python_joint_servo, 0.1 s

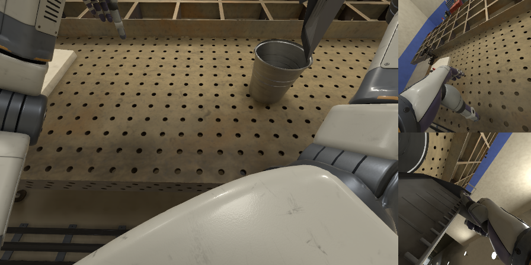R joints -44 124 26 51 52 -55 -10, 548 -827 541, -35 -91 -22, 93 -31 -19, 0, tips 65 96 78, 20 29 72, 5 30 69, -9 28 64, -21 30 61. L joints 88 -6 -44 71 32 -111 47, 623 -56 503, 0 0 -100, -100 0 0, 96, tips 15 12 123, 21 -106 124, 4 -106 125, -13 -107 122, -28 -104 102. Torso joints 809. Base. Camera 113 -33 687, 48 -25 -84, -46 -89 0
right.servo_j([-0.771, 2.170, 0.447, 0.897, 0.909, -0.955, -0.182])
right.gripper.move(0.000)
right.move_thumb(0.065, 0.096, 0.078)
right.move_index(0.020, 0.029, 0.072)
right.move_middle(0.005, 0.030, 0.069)
right.move_ring(-0.009, 0.028, 0.064)
right.move_little(-0.021, 0.030, 0.061)
left.servo_j([1.532, -0.102, -0.769, 1.234, 0.556, -1.940, 0.828])
left.gripper.move(0.096)
left.move_thumb(0.015, 0.012, 0.123)
left.move_index(0.021, -0.106, 0.124)
left.move_middle(0.004, -0.106, 0.125)
left.move_ring(-0.013, -0.107, 0.122)
left.move_little(-0.028, -0.104, 0.102)
torso.move(0.809)
base.move(0.000, 0.000, 0.000)

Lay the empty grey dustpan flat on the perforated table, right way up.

right.servo_j([-0.774, 2.177, 0.450, 0.897, 0.913, -0.961, -0.184])
right.move_thumb(0.065, 0.096, 0.079)
right.move_index(0.020, 0.029, 0.067)
right.move_middle(0.005, 0.032, 0.063)
right.move_ring(-0.009, 0.030, 0.057)
right.move_little(-0.021, 0.031, 0.056)
left.servo_j([1.529, -0.096, -0.767, 1.234, 0.557, -1.936, 0.823])
base.move(0.002, 0.002, 0.017)
